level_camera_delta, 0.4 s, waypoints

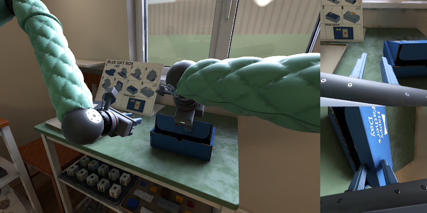R 104 244 458, 22 82 53, 31 -57 76, 36. L -89 246 488, 41 33 85, 85 20 -48, 32. Base. Camera 1121, 1 37 93, 100 -2 0

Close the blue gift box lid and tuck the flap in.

R496520489474500510497 L442496525493514533500 B500500500
